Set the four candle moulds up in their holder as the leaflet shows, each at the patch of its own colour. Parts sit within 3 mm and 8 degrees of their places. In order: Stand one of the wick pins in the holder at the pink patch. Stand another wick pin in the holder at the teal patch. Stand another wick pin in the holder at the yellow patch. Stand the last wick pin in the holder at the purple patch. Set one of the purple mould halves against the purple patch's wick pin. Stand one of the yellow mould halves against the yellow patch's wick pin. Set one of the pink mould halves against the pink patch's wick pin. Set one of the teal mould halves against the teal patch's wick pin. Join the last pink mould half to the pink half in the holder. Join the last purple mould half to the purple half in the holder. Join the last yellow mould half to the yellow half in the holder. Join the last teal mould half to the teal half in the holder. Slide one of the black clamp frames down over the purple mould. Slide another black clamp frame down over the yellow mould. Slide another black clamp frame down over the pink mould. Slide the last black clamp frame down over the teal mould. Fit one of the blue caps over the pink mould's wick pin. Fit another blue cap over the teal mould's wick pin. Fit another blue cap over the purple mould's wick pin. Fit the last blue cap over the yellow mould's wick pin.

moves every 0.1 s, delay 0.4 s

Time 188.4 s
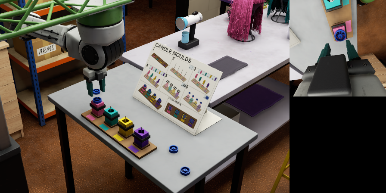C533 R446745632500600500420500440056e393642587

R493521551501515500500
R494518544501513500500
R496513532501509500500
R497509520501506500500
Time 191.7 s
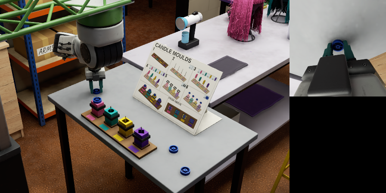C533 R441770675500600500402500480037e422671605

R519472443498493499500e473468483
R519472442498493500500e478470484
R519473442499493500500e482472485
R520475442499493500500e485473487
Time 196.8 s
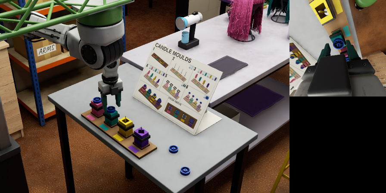C533 R466746605500600500411500454053e397644591

R551503467500511500500e549537528
R551509467500512500500e559534528
R551514467500512500500e564534524
R551515467500511500500e567534518
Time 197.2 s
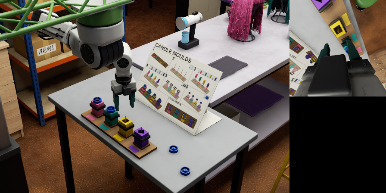C533 R482741594500600500406500466057e407648601

R549518468500511500500
R546525470500511500500
R541529473500509500500
R534528477500507500500
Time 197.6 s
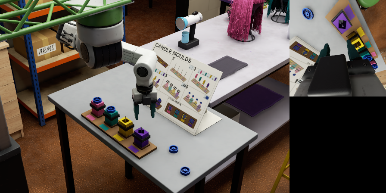C533 R504744581500600500402500482057e431663612

R525522483500506499500
R516513490500504499500
R508507495
R504503498
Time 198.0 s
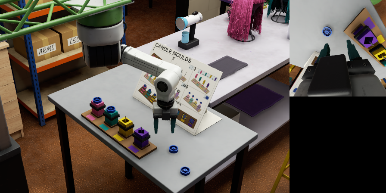C533 R523754568499600500400499497057e458676614

hold
R501500499
R500500499500501500500
hold
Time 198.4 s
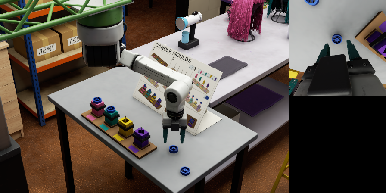C533 R531761563500600500400500503057e468682612

hold
hold
R500507500
R500515500
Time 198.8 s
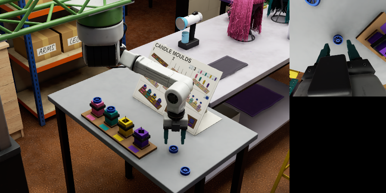C533 R532761563500600500400500503057e468682612

R500520500
R500519500500500500460
R500515500500500500460
R500509499500500499460
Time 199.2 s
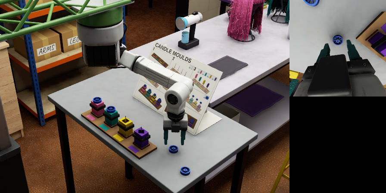C533 R531763563500600500400500504057e468683612

R500504500
hold
R500500500500500500460
R500500500500500501461
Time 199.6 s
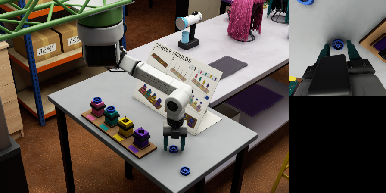C533 R532771563500600500400500504057e468686610

hold
hold
hold
hold
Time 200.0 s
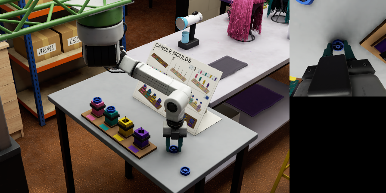C533 R532771563500600500400500504038e468687610

R499488500500499500500
R496476501500497500500
R486466503500490500500
R474462504500483500500
R465460506500476500500
R460460507500472500500
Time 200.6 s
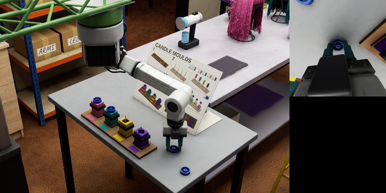C533 R531770563500600500400500503038e468686610

R457463508500470500500
R456468507500470501500e442491488
R461480506499473501500
R468492505499477500500
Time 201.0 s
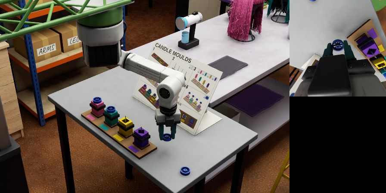C533 R522754564500600500402500481038e456680612

R478501503500484500500
R488504502500491501500
R494504501500496501500
R497502501
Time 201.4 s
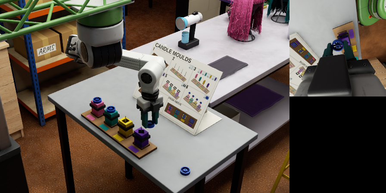C533 R505741567500600500418500443038e432676608

hold
hold
R500500500
hold
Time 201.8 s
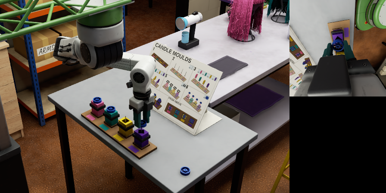C533 R498742568500600500429500430038e423676603

hold
R500501500
R500503500
R500505500
R499505500
R499505500
R500505500
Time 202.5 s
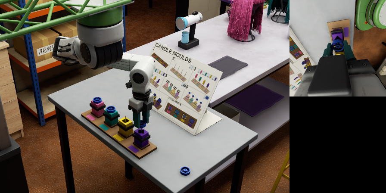C533 R498743569500600500429500430038e423676603

R501506500
R500506500
R500505499
R500505499
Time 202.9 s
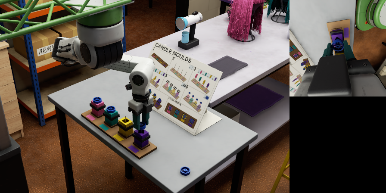C533 R498745569500600500429500430038e423677603

R500505500
R500505500
R500505500
R500506500
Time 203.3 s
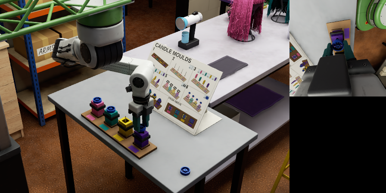C533 R498748568500600500429500430038e423678602

R500505500
hold
hold
R500500500
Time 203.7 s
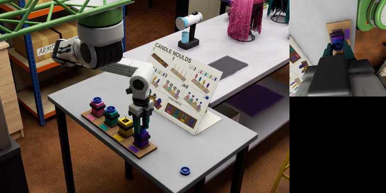C533 R498750569500600500429500430038e423678602

hold
hold
hold
R500500500500500500515
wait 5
R501496499
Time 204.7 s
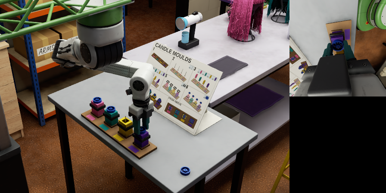C533 R498751569500600500429500430038e423679601

R502486498500502500500
R507481494500505500504
R515486486500510500500
R524497477500517500500
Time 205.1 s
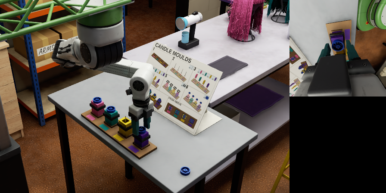C533 R498751569500600500429500430053e423679601

R534508469500524500500
R540516464500528500500
R543519460500531500500e577525501
R544520459500531500500e576524493
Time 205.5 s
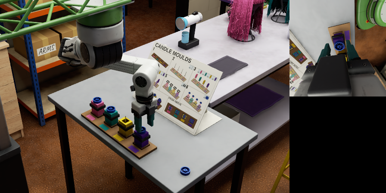C533 R502745564500600500422500438053e428678605

R545520459500531499500
R543519461500530499500
R537516466500527499500
R530513473500522500500
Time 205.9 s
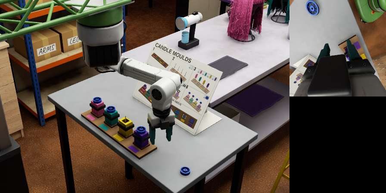C533 R519752549499600500403499475057e457687609

R520508482500514499500
R511505490500508499500
R506502496
R503500498499501500500
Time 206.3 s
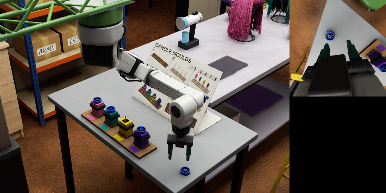C533 R536759534500600500401500516057e486693603

hold
hold
hold
hold
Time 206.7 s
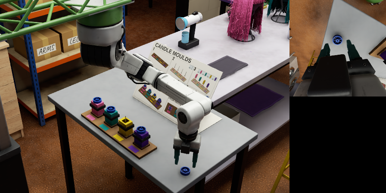C533 R540761530500600500404500527057e495694599

R500500500
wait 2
R500507501
R500515501
R500520501
R500520500500500500460
R500516501501500500460
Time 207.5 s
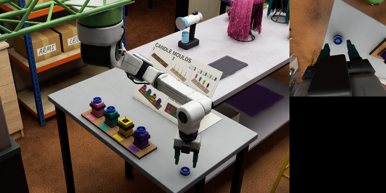C533 R541761530500600500404500527057e495694599

R500509500500500500460
R500504500500500500460
R500501500500500500460
R500500500500500500462
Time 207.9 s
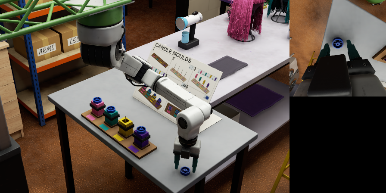C533 R541769530500600500404500527057e494696598

hold
hold
R498488501
R495476504500498499500
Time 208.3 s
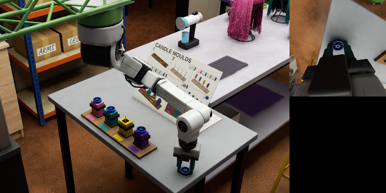C533 R541771530500600500404500527037e494697597

R487471513500494500500
R477472523500489500500
R468473531500485500500
R461473536500483501500
R459473539500482501500e437479520
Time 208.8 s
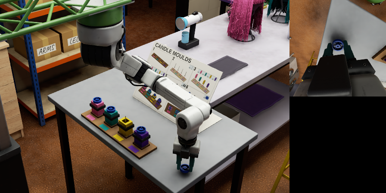C533 R540766531500600500403500526037e493695599

R459474540500481501500
R458474539500481501500
R459474539500481500500
R458478540500481500500
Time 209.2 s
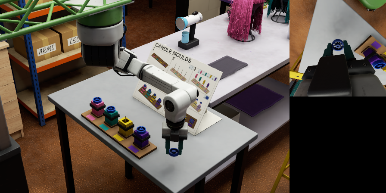C533 R527755543501600500400501506037e476688608

R457483541500480501500
R456490542500480501500
R456497542500480500500e431470469
R460503538500482500500e442478467
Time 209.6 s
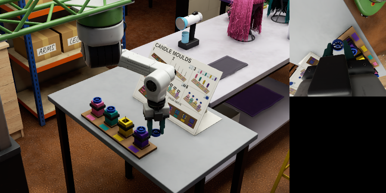C533 R510744560501600500402501479037e447676613

R467507531501485500500
R478508520501490500500
R487506512500495500500
R495504506500498500500
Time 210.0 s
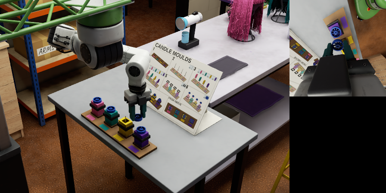C533 R492739577500600500412500452037e416662604

R498502502
hold
R500500500
hold
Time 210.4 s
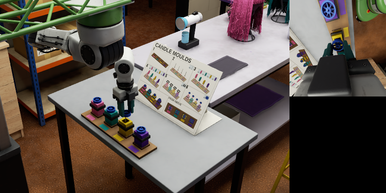C533 R482742586501600500421500438037e403658595

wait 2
R500501500
R500503501
R499504501
R499505500
R500505500
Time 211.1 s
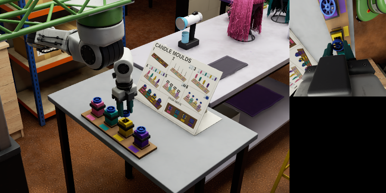C533 R481743587500600500422500438037e403658595

R500506500
R500505500
R500505499
R500505499
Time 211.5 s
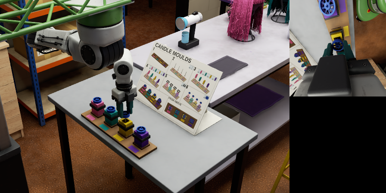C533 R481744587500600500421500438037e403658595

R500506500
R500505500
R500505500
R500505500
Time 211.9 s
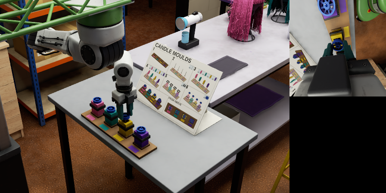C533 R481747587501600500421500438037e403660594

R500506500
R500504500
hold
R500501500
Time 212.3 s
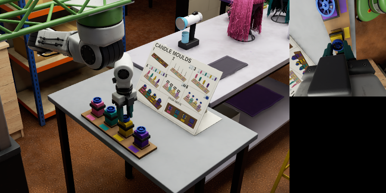C533 R481749587500600500421500438037e403661594

hold
hold
R500500500
hold
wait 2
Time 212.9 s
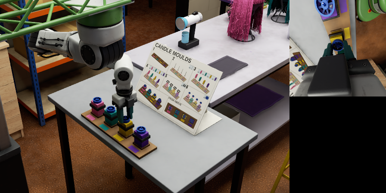C533 R481751587500600500421500438037e404662594

R500500500500500500516
hold
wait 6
R500495500500500500540
R499484499500500500540
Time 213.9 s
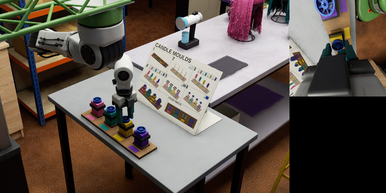C533 R481751587500600500421500438050e404662594

R496471499500500500532
R490459498
R483455497
R478459496
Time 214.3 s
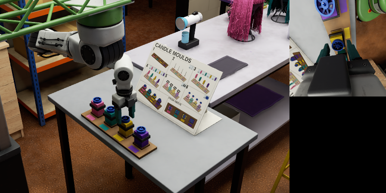C533 R481750587500600500421500438062e403662594

R478468496
R483479496
R490489498
R496495499
